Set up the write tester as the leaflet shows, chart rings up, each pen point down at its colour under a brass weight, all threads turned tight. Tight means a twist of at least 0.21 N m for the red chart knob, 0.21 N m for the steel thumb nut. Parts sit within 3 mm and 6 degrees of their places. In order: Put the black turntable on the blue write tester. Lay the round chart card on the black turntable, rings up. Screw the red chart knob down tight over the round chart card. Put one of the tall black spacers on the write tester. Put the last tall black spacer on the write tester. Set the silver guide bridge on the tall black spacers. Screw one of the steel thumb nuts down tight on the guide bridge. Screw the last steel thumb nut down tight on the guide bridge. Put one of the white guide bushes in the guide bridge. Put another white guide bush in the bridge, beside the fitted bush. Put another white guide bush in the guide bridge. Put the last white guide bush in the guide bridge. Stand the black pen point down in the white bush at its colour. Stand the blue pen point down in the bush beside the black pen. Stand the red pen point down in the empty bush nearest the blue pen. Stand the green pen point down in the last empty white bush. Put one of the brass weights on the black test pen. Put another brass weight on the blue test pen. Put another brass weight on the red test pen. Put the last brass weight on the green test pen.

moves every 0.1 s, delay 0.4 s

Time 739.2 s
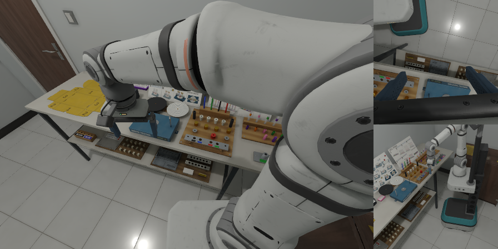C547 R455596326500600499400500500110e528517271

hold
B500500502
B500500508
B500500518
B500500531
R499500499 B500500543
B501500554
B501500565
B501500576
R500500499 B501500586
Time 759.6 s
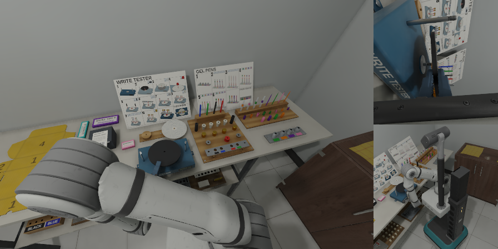C547 R465655333516510598502400510008e455556275

R500510501
R500509501
R501508500
R500507500
R500505500
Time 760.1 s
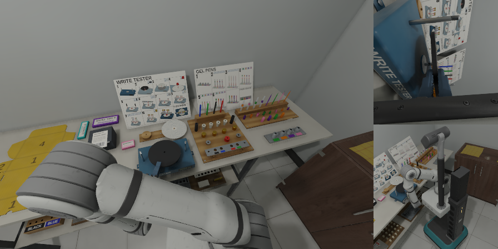C547 R465658333516507598501400507008e452561276

hold
hold
hold
R500499500500500500510
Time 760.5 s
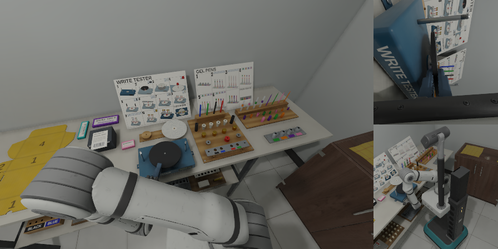C547 R465661333516507598501400507008e449564276

R500499500500500500506
hold
hold
R500500498
R499500493
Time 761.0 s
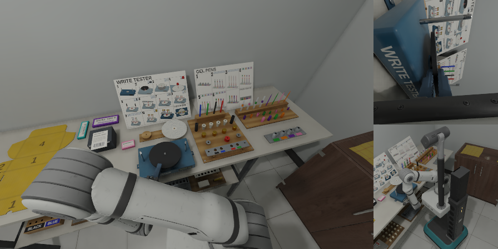C547 R465661333516507598501400507008e450564276

R498501488
R498502486
R498503486
R497502485
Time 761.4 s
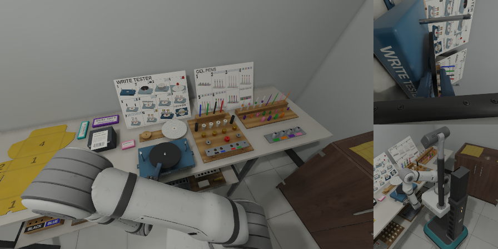C547 R465661333516507598501400507014e449564275

R498500487
R499500493
hold
hold
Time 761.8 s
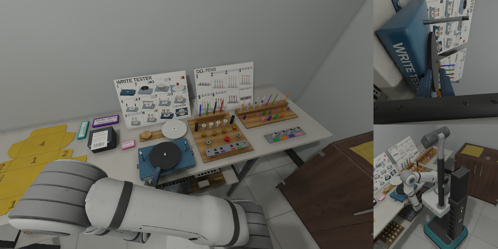C547 R464662327516507599501400506013e448565268

R501490503500504500500
R501478507500507500500
R501462515500512501500
R501451522499516502500
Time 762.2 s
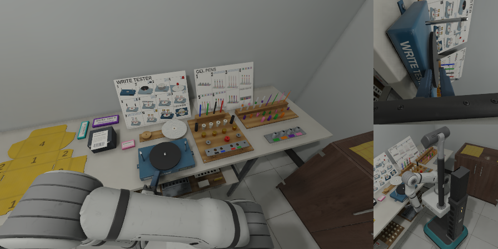C547 R464662324516506599501400506013e448565267

R501447531498520503500
R501449539497522503500
R499455545496523503500
R498462550496523503540
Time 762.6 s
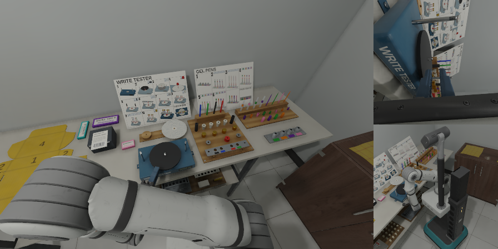C547 R464651329528507596502400506014e459551274

R496474555495521504540
R495486559494520506540
R494499561493519507540
R493511561493518507540
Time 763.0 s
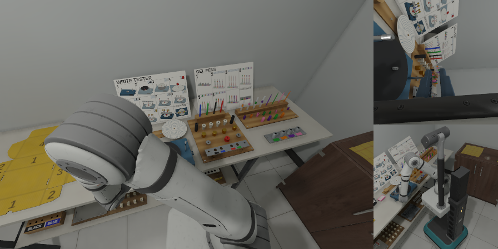C547 R464631345557514581510401510014e474540287

R493528554494515506540
R494543544495511504537
R496555529497505502500
R497559516
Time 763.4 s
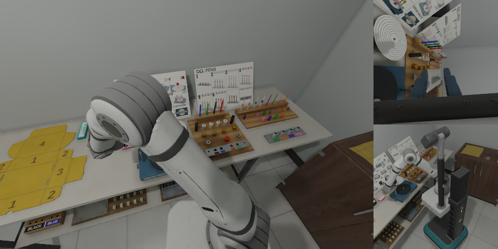C547 R462627370576527559522404515038e474546305

R498550507
R499535503
R499518501
hold
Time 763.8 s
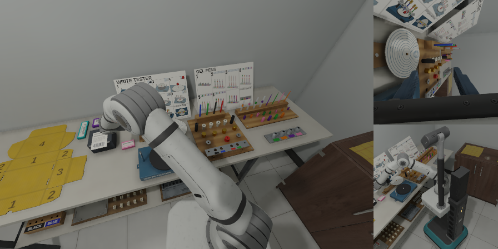C547 R460645386582534545530406518074e467563318

hold
hold
R503507501
R505513502
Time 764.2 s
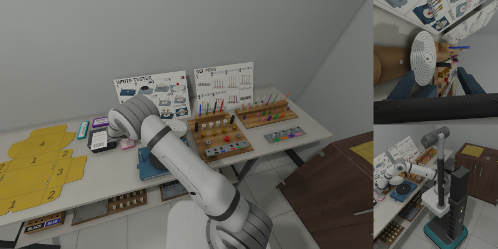C547 R460657388582534546529406517079e464570321

R509516504
R512513505
R514508506
R513503506
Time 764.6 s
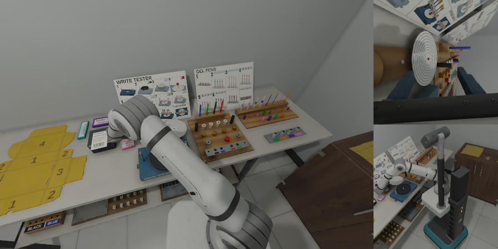C547 R460659388582534546529406517079e463571322

R508500504
hold
hold
R500500500501500501496
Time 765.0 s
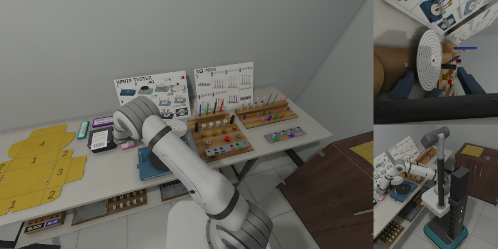C547 R465664390582534546529406517079e465572324

hold
R500499500500500500496
R500500500500500499496
R500500500500500500496
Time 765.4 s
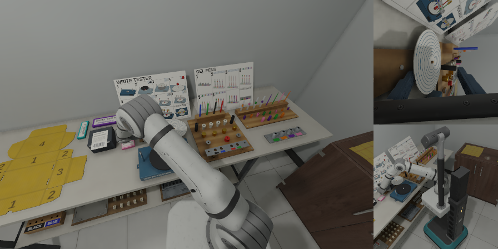C547 R467663391582534546530406517079e465572325

R500500500500500500496
R500499500500500500496
R500500500500500500496
R500500500500500500496
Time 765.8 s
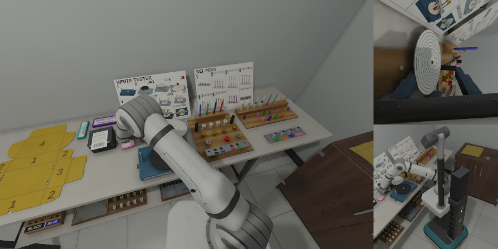C547 R467664391582534547530406517069e465572325

R500500500500500500496
R500500500500500500496
R500499500500500500496
R500499500500500500496
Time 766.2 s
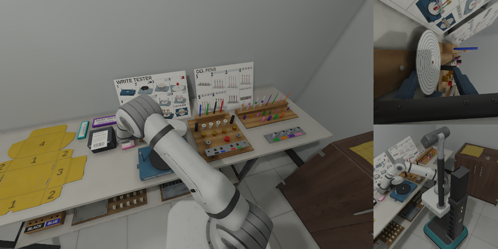C547 R467663391582534547530406517061e465572325

R500500500500500500496
R500500500500500500496
R500500499500500500496
R500499499500500500496
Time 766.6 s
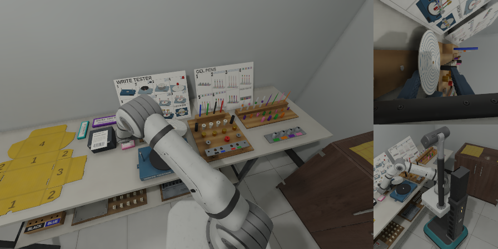C547 R467663391582534546530406517053e465572325

R500500500500500500496
R500500500500500500496
R500500500500500500496
R500499500500500500496
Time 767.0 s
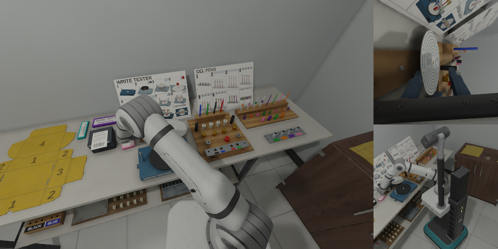C547 R466663391582534546530406517045e465572325

R500499500500500500496
R500500500500500500496
R500500500500500500496
R500500500500500500496
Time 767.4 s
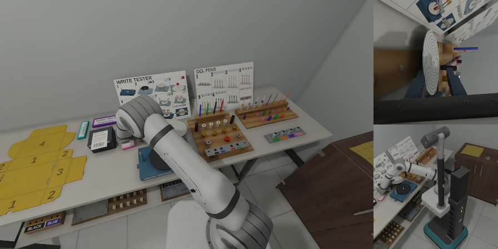C547 R466663391582534546530406517037e465572325

R501500500500500500496
R501500500500500500496
R500499500500500500496
R500499500500500500496
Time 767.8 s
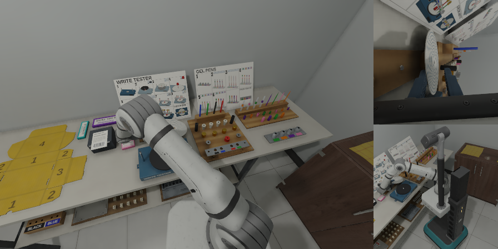C547 R466663391582534546530406517029e465572325

R500500499500500500496
R500500500500500500496
R500500500500500500496
R500500500500500500496
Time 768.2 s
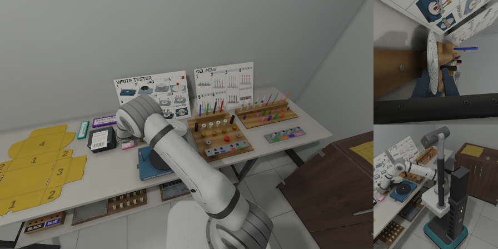C547 R467663391582534546530406517021e465572325

R500500500500500500496
R500500500500500500497
R500499500500500500497
hold
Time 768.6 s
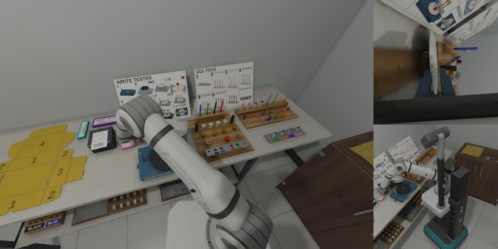C547 R467663391582534546530406517013e465572325

R500500499500500500497
hold
R500500500
hold
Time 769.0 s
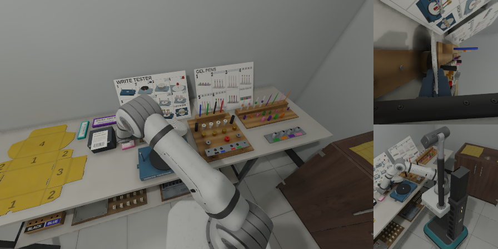C547 R467663391582534546530406517007e465572325

R500499500500500500497
hold
hold
R500500500
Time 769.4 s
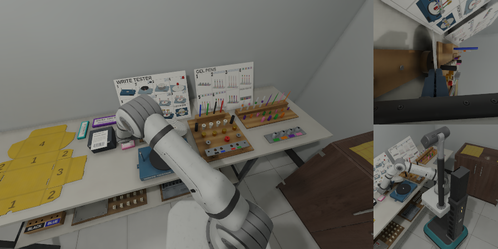C547 R467663391582534546530406517001e465572325

R501499500
R503492501
R504482502
R504473500501498499500
R502465496502495498500
R499452491504491496500
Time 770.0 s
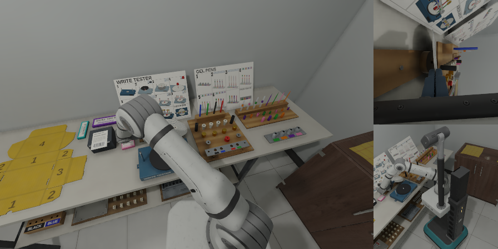C547 R467662391582534546530406517001e466571324

R497442485505488494500
R497444473505485494500
R499454461505484495500
R501471449505483495500
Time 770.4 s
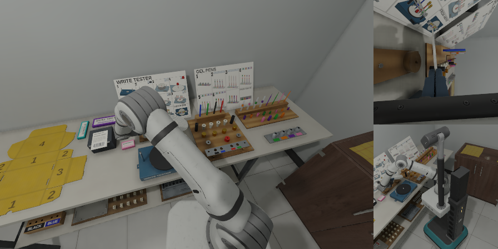C547 R468648390579531553526405516001e470560319

R502486441505483496500
R502496438504484497500
R502500437504485497500
R502506440504484497500
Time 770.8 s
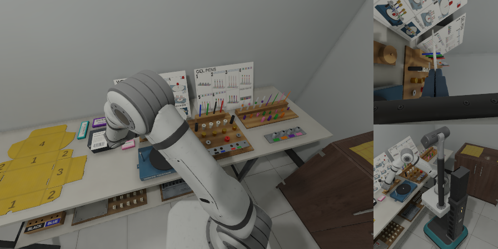C547 R467628375566521572515402514001e477542302

R501514445504483497500
R500527459502484498500
R499540473501486499500
R498548484501488499500
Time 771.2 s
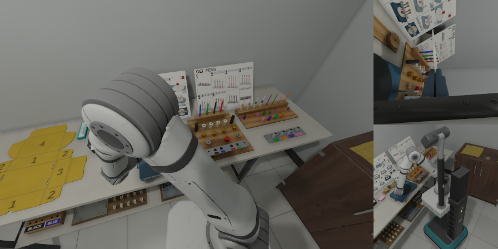C547 R468628349547513587508401511001e479536285

R497549490500488499500
R498541493500490499500
R499529496500493500500
R499515498
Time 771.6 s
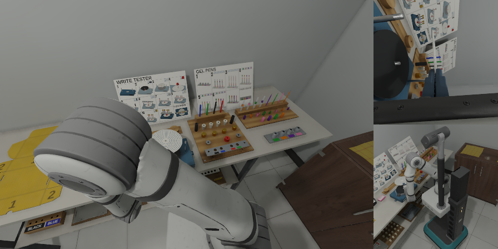C547 R467642336527509596503400509001e466544277

hold
hold
R500500500
hold
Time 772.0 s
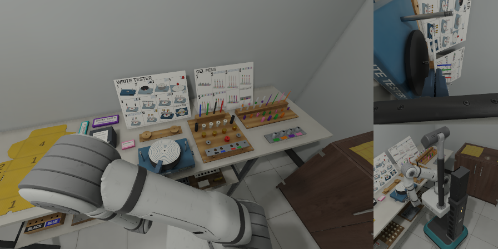C547 R467655334517509598502400508001e455556276

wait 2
R501504499499499500500
R501508499498499500500
R501508499
R500507500
R500504500
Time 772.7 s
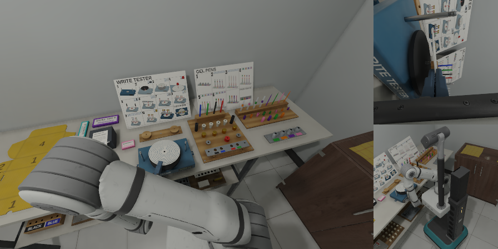C547 R467655334517509598502400509001e454557276

hold
hold
R500500500500500500512
R500500500
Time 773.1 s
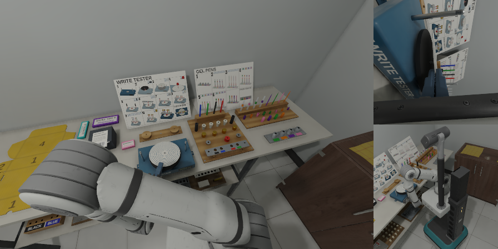C547 R467659333516511598502401510001e453559276

hold
hold
R500500499
R499500494
R498500488
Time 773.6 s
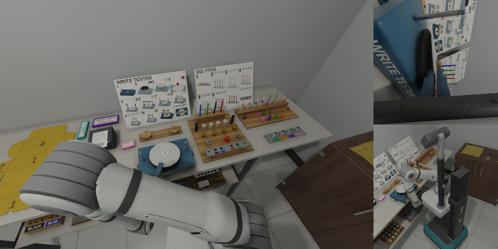C547 R467659333516511598502401510012e453559276

R497500484
R498500485
R499500491
hold
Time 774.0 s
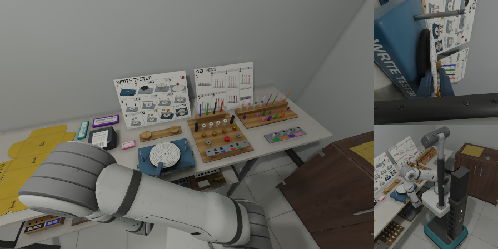C547 R467659332516511598502401510013e452559274

hold
hold
R500489501
R502478502500501500531
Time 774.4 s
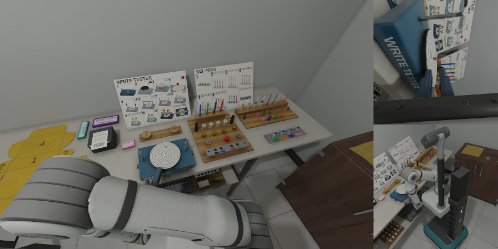C547 R466659327516511598502401510013e452559269

R509467507498505501500
R518462514495512502500
R530464522489525504500
R540470526485537505500
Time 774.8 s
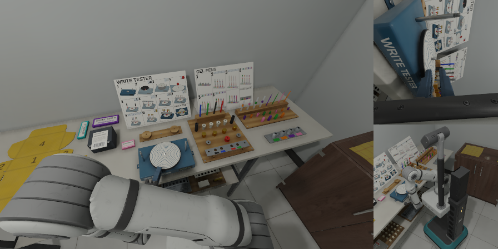C547 R466655327517511598502401511014e456555270

R545473529482542506500
R547474529482543507500
R549477528483543509500
R550483526484541511500
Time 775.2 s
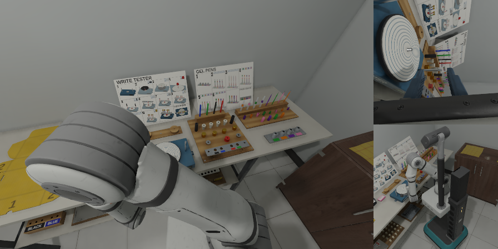C547 R477640335547525585512403522044e477536280

R551491525487538516500
R553498523490535521500
R553504522493533523500
R552509522495532522500
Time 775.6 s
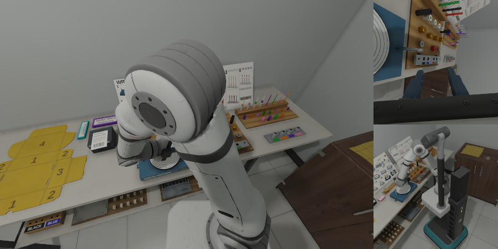C547 R498631347579550534542414530044e498527293

R550515524501530523500
R548520526508529523500
R547524527514528522500
R546527528516527522500
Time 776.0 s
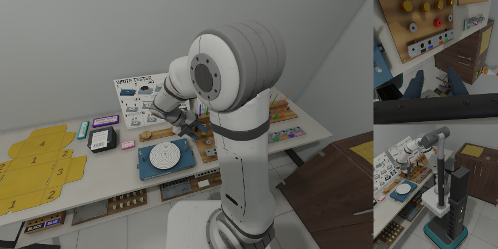C547 R519632356564576489577436509044e515525302

R545529530517527522500
R543530529517526520500
R535534524515521516500
R526538518511515511500
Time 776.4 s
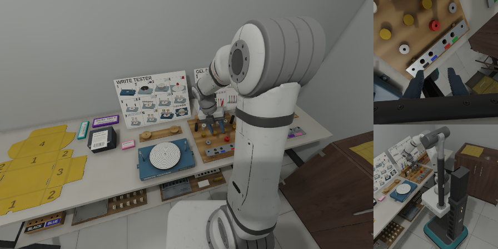C547 R539642368529594483588467466044e530525307

R514535510505508506500
R505527503
R500515500
hold
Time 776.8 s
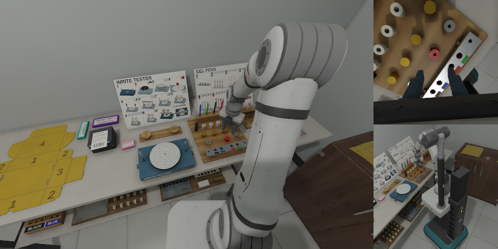C547 R554656378502600499577498436044e542530315

hold
hold
hold
R499505500500495500500
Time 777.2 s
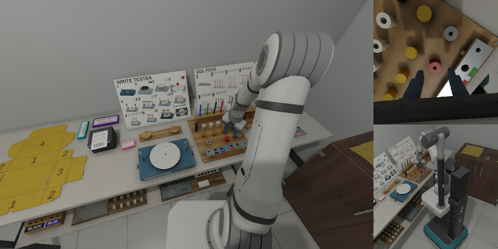C547 R556663379500600500575500434044e544533320

R499511500500491500500
R498516501500490500500
R498517501501491500500
R499516500500494500500
R500514499
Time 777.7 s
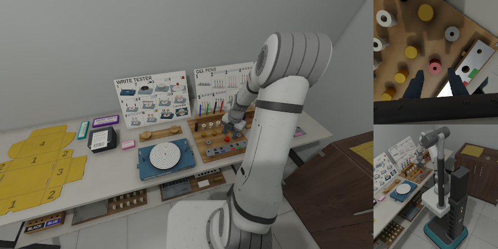C547 R555665379500600500579500439044e544534321

R500509500
hold
hold
R500499500501500500477
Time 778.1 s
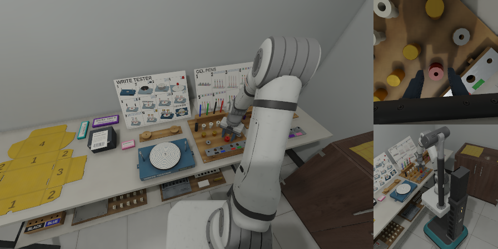C547 R555672379500600500585500447044e545537326

hold
R500500499500500500500
hold
R500500500
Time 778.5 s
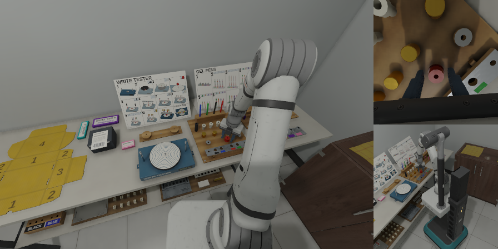C547 R555673379500600500585500447044e545537326

hold
hold
hold
R496490498500499500490
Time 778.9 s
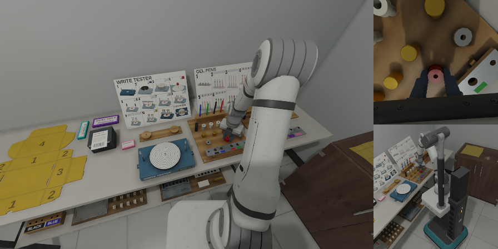C547 R555673379500600500585500447027e545537326

R490480495500496500500
R475472489500491500500
R460469483500486500500
R449468478500483500500
R446469476500482500500
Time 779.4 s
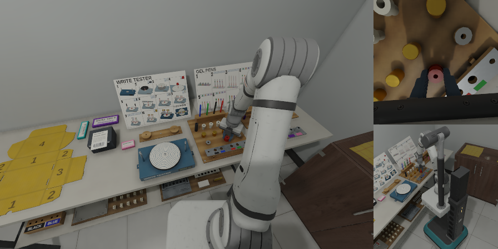C547 R553669378500600500586500449027e544535323

R445470476499482500500
R445470476499482501500
R444470476499482501500
R444471475500482501500
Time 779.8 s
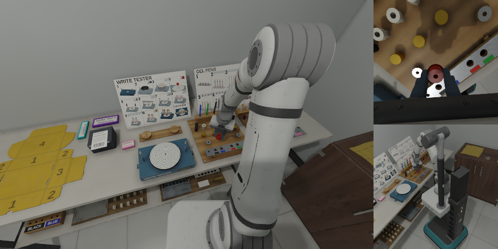C547 R534656370500600501595500469027e534526309

R443477475500482500500
R441485475499482501500
R440497476499482501500
R442510476499482501500
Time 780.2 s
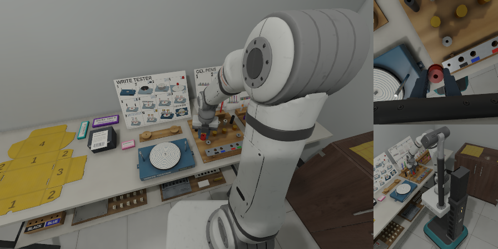C547 R511644360500600501600500495027e527521293

R447525478500482500500
R455535482500483501500
R466532486500487501500
R478523491500492501500
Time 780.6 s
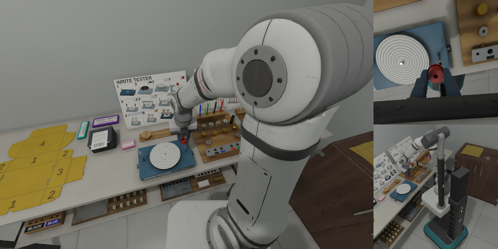C547 R487642350500600500598500521027e521520289

R489511495500496501500
R496504499
hold
hold
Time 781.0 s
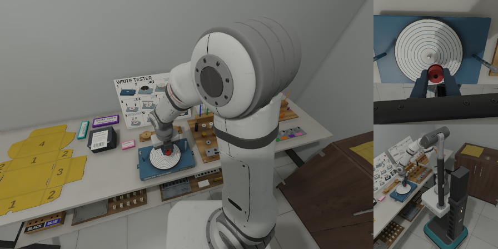C547 R472654343500600501592500539027e511524295

hold
hold
hold
R497501508499500499500
R494503515
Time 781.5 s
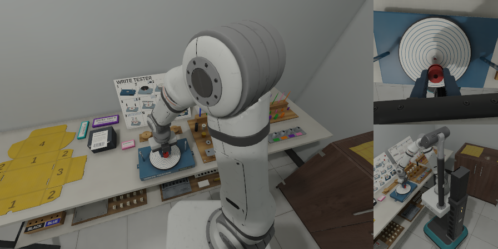C547 R471655343500600500592500540027e510524296

R494508513
R497511507
R499512502500500500500
R500510501
R500506500
